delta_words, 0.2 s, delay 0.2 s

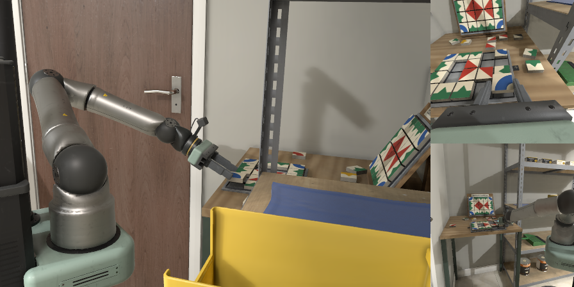R 58 401 1151, 85 47 -24, -28 0 -96, 47. Base. Camera 443, 1 27 96, 100 -3 0

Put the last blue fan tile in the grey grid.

R right 1 down 10 ccw 1 close 10 B500500500
